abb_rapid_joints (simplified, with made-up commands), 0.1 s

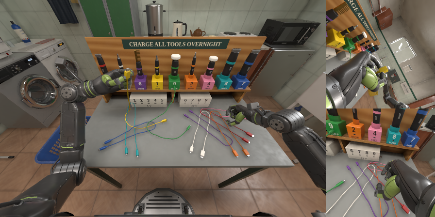R joints -1 57 8 121 57 -64 48, 456 -327 113, 17 43 -89, 96 -27 5, 17, tips 17 25 106, 17 69 107, 6 44 74, -10 40 66, -21 39 59. L joints 31 23 2 107 112 -70 57, 429 111 368, -44 -86 25, -89 46 2, 6, tips 20 -32 107, 18 -60 109, 6 -45 62, -10 -43 56, -22 -42 51. Torso joints 386. Base. Head 0 46. Camera 102 -1 556, 70 0 -72, 0 -100 0
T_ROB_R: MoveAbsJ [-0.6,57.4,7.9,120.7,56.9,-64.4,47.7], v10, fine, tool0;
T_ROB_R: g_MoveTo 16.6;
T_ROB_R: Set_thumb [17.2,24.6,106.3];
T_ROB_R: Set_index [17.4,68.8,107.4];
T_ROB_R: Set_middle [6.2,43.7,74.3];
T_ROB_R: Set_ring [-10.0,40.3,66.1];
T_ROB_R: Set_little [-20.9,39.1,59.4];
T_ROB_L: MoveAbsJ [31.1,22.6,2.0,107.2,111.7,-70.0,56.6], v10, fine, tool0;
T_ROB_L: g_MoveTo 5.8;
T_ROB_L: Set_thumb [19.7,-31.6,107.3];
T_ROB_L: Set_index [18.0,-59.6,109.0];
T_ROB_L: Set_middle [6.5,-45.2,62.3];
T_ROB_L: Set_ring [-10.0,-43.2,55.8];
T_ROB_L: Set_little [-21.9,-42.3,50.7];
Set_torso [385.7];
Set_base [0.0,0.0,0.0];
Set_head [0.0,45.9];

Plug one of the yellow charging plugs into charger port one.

T_ROB_R: MoveAbsJ [-0.5,57.4,7.8,120.7,56.8,-64.4,47.7], v10, fine, tool0;
T_ROB_R: g_MoveTo 16.4;
T_ROB_R: Set_thumb [17.1,24.9,105.9];
T_ROB_R: Set_index [17.6,69.3,107.4];
T_ROB_R: Set_middle [6.2,43.7,74.7];
T_ROB_R: Set_ring [-10.0,40.5,65.8];
T_ROB_R: Set_little [-20.5,39.1,59.5];
T_ROB_L: MoveAbsJ [32.3,24.5,5.0,111.5,114.1,-67.2,65.1], v300, fine, tool0;
T_ROB_L: g_MoveTo 0.0;
T_ROB_L: Set_thumb [20.7,-53.6,93.3];
T_ROB_L: Set_index [22.9,-36.6,93.0];
T_ROB_L: Set_middle [6.5,-44.7,61.8];
T_ROB_L: Set_ring [-10.1,-43.4,55.5];
T_ROB_L: Set_little [-21.6,-42.3,50.8];
Set_base [0.0,-0.1,0.0];
Set_head [-0.1,45.8];
